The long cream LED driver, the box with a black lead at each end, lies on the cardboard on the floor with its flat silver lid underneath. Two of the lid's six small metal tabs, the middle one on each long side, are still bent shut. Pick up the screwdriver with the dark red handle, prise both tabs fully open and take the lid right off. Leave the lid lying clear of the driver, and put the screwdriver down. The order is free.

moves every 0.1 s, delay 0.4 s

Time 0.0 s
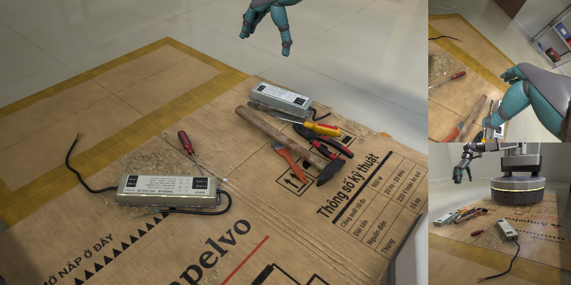C543 R524582425500600500428500569093t515490622i521603619m504605623r487605619l472601598e559528388

hold
R500503500
R500509500e500509500
R500517500e500517500
R500523500e500523500
R500527500e500526500
R500528500e500527500
R500525501e500525500
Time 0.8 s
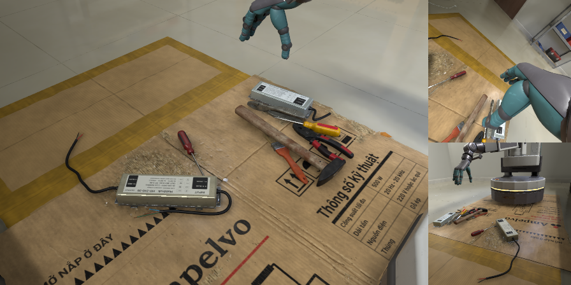C543 R524586425500600500428500569093t515490622i521603619m504605623r487605619l472601598e559532388

R500522501e501523500
R500522500e500522500
R500520500e500520500
R500514500e500515500
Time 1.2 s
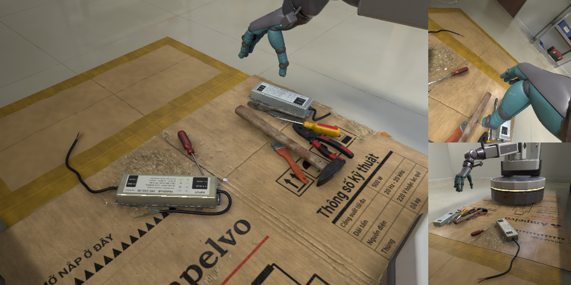C543 R524597425500600500428500569093t515490622i521603619m504605623r487605619l472601598e559542388

hold
hold
hold
hold
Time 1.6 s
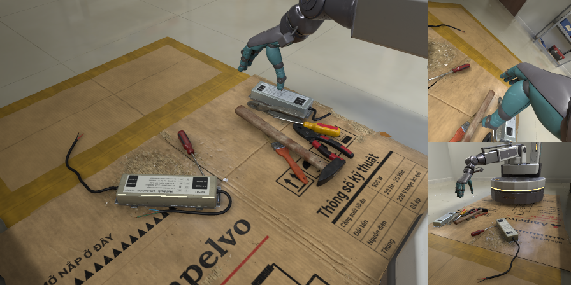C543 R524605426500600500428500569093t515490622i521603619m504605623r487605619l472601598e559550388

hold
hold
Rr500497501
Ri501500500m501500500r500478503l501490505
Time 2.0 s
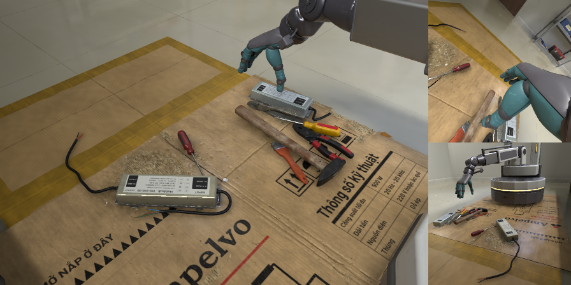C543 R524605425500600500428500569093t515490622i521603619m504605623r487605619l472601598e559551388

Ri502500500m502500500r501450493l503466506
Rr503434467l507442491
Rr503451460l508445473
Ri501500500l506464467
Rr501494487l504487479
Rr501499497l503496490
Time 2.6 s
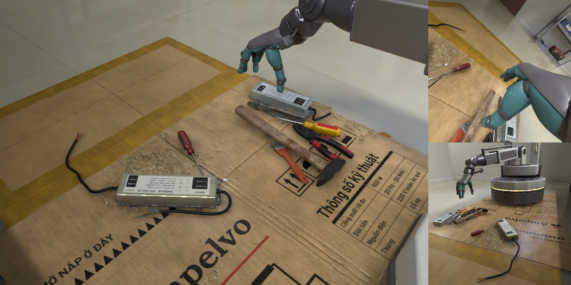C543 R524605425500600500428500569093t515490622i523603619m506605623r488556614l476569605e559551388

R499501499t500503500i500498501m500498500r501498495l502499496
R495502495t500506500i500495502m500494500
R489505489500499500500t500509500i500492502m500491500
R482507482t500510500i500491503m500489500
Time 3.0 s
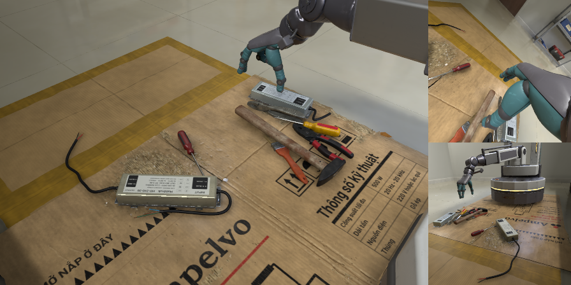C543 R524605425500600500428500569093t515490622i524603619m506605623r491533583l481533573e559551388

R475510475500498500500t500511500i500491502m500489500
R468513468500498500500t500511500i500493502m501489500
R462515462500497500500t500511500i500492501m501489500
R459517459500497500500t500509500i500491500m500489500
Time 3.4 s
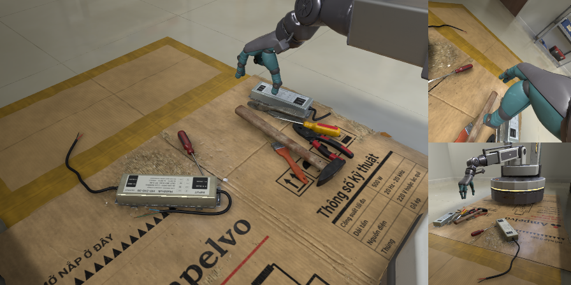C543 R520607421500600500427500569082t515499622i524596621m506596623r491532579l482532571e556552384

R460517459500497501500t500506500i500489500m500489500
R462515462t500505500i500489500m500495500
R467513466499498500500t500505500i500495500m500495500
R475510474499498500500t500506500i500496500
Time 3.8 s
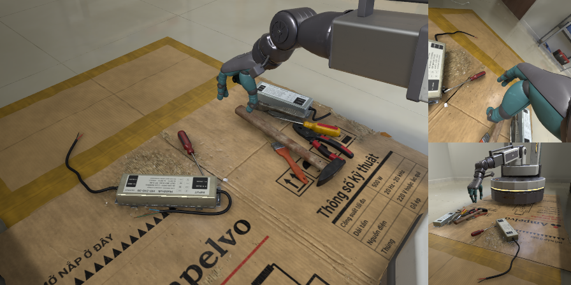C543 R505613406501600500425500566058t515512622i524585623m507583623r491532579l482532571e544557372

R482508482t500502499i500496500m500494499r500499498
R488505488500499501500t500495500i500499500m500499500r500500499
R493503493t500498500i500499500
Rt500502500
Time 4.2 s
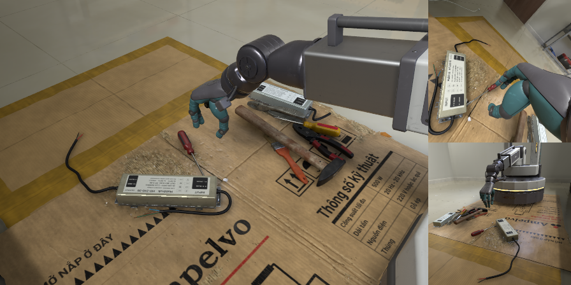C543 R491618393501600500423500564043t515518622i524576623m506575623r491532579l482532571e533562362

hold
Rt500507499i500497500m500497499r500499499
Rt500502500i500501500m500501500
R500500501500499500500i500501500m500501500r500500499
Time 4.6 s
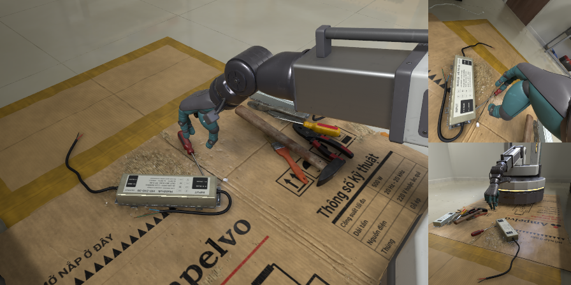C543 R487620389500600500423500563042t515517622i524574623m506574623r491532579l482532570e530563359

R499502503501497500500
R498504506502494500500
R497506511503489499500
R496508515504485499500
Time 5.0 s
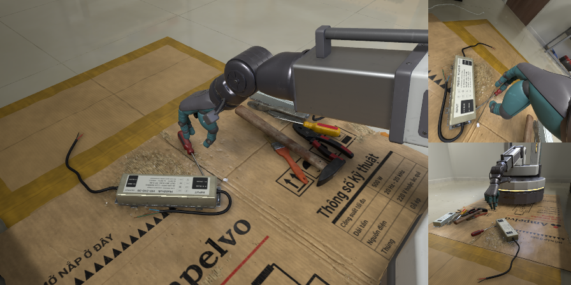C543 R487620389500600500422500563038t515521622i524574623m506574623r492531579l482532570e530563359

R495510517505483499500
R494511517506483499500
R494511517506482499500
R495511518505482500500
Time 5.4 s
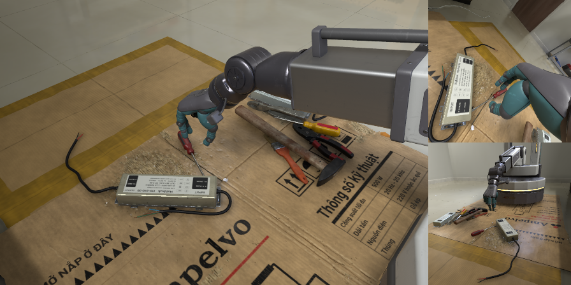C543 R486622393501600504414498551038t515521622i524574623m506574623r492532579l482532570e530565364

R495511518505482500500
R495510518506482499500
R495510517506481499500
R495510517506481499500
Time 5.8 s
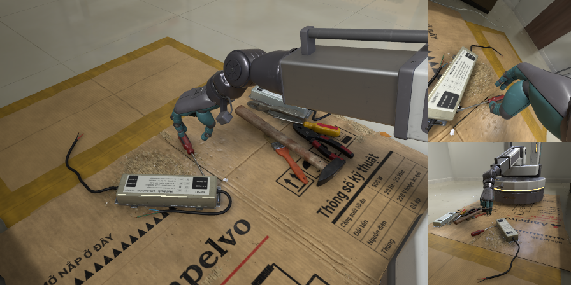C543 R484626401500599513404496527038t515521622i524574623m506574623r492532579l482532570e529570374

R495511518506482499500
R495511518505482499500
R495511517505482499500
R495510517505483500500
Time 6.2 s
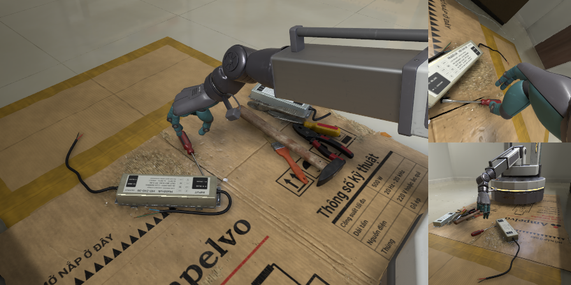C543 R482631408496598520400496500038t515521622i524574623m506574623r492532579l482532570e528574385

R496508513504487500500
R497505509503491500500
R499504506502494499500
R499503505502496499500
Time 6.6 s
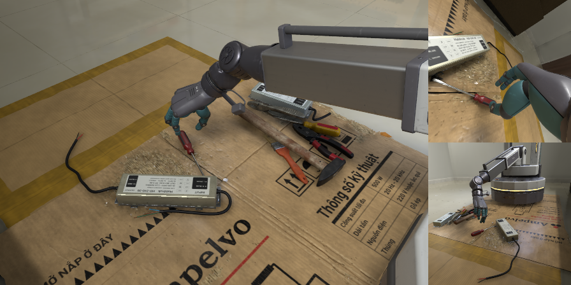C543 R479635416491596526403498475038t515521622i524574623m506574623r492532579l482532570e525579395

R500501502501498500500
hold
R500500500
hold
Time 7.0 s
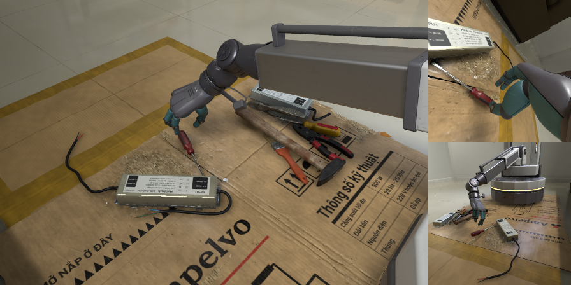C543 R478637419489595529406500465038t515521622i524574623m506574623r492532579l482532570e524580400

R499502501500499500500
R498508505500498500500
R496515509500497500500
R494520512500495500500
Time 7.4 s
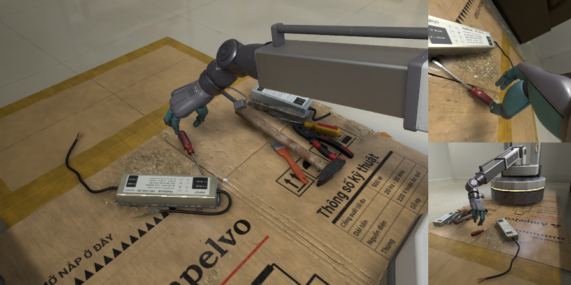C543 R478637419489595529407500464038t515521622i524574623m506574623r492532579l482532570e524580400

R494521512500495500500
R496519508
R498517504500499500500
R499514501500499500500
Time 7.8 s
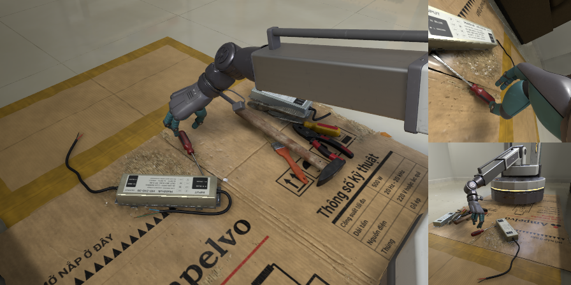C543 R477642422488595528408500460038t515521622i524574623m506574623r492532579l482532570e522585404

R500512500
R500511500
R500510500
hold
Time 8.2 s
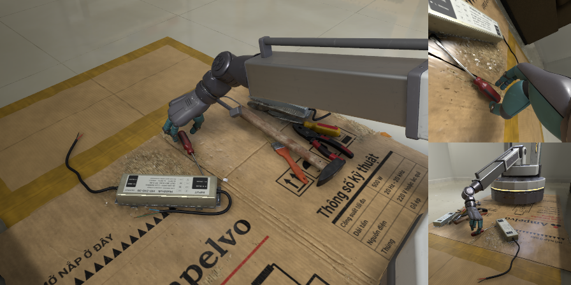C543 R476650425487595528410500457038t515521622i524574623m506574623r492532579l482532570e521592408

hold
R500502500
R500505500
hold
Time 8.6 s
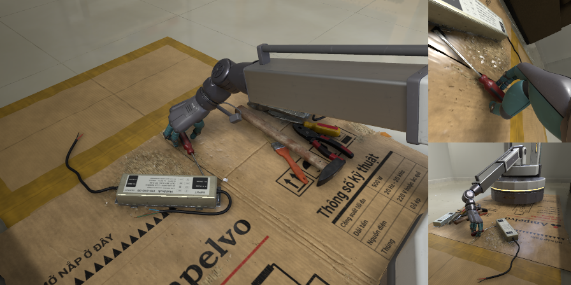C543 R476653425487595528410500457038t515521622i524574623m506574623r492532579l482532570e521595408

hold
R500502500
R500500500
R500499500
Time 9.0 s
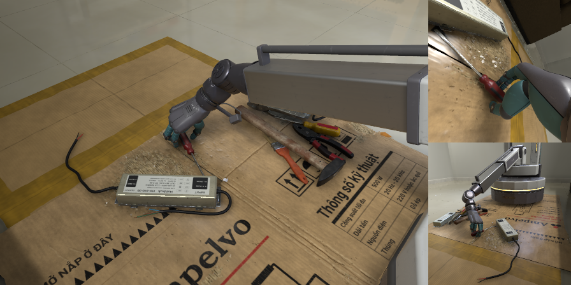C543 R476653425487595528410500457038t515521622i524574623m506574623r492532579l482532570e521596408

hold
hold
hold
Rt500501500i500498500m500498500
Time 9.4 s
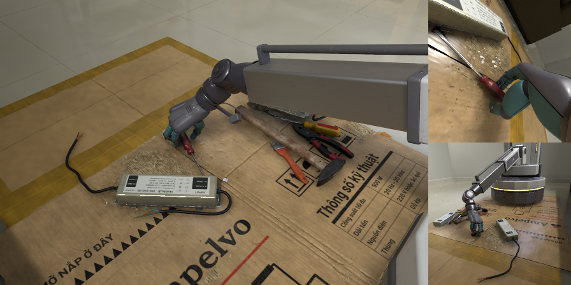C543 R476653425487595528410500457039t515521622i524574623m506574623r492532579l482532570e521595408

Rt500505500i500495500m500495500
Ri500495500
Rt500504500i500495500m500495500
Rt500504500i500499500m500495500
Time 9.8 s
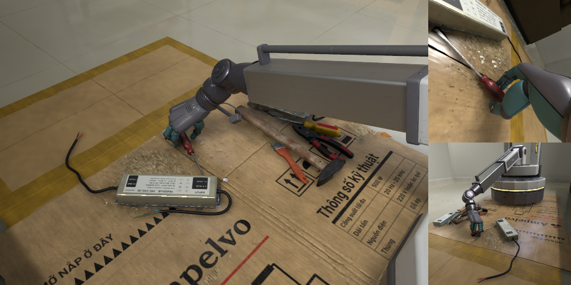C543 R476653425487595528410500457038t515521622i524574623m506574623r492532579l482532570e521595408

Rt500504500m500495500
Rm500495500
Rt500504500m500495500
Rt499504500m500495500
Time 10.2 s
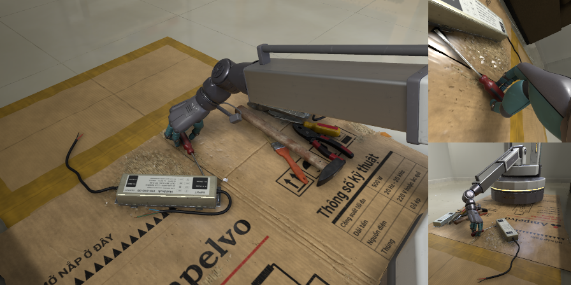C543 R476653424487595528410500457028t515526622i524570623m506568623r492532579l482532570e521595408

Rt500502500i500498500m500499500
Rt500503499i500497500m500499499r500499497l500500498
Rr500499496l501499497
Rt500504499i500497500m500496499r500499496l501499497
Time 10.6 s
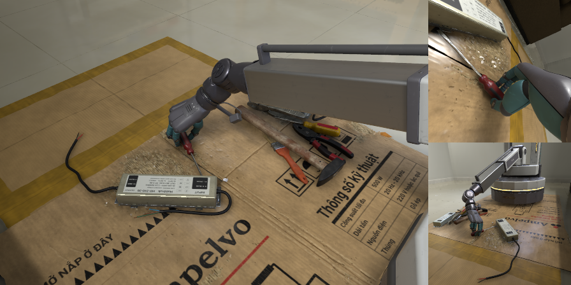C543 R476653425487595528410500457023t515529622i524570623m506563623r492532579l482532570e521595408

Rr500499496l501499498
hold
hold
hold
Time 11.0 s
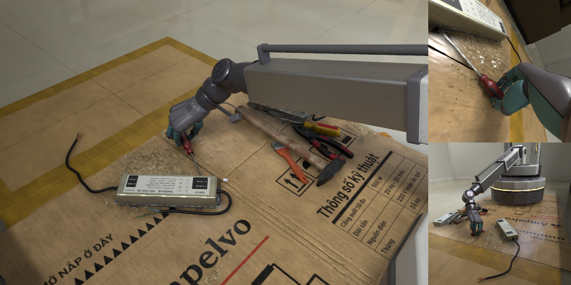C543 R476653425487595528410500457021t515530622i524567623m507564623r492531576l483532568e521595408

R500502500
R500503500
hold
hold
R501494498498500499500
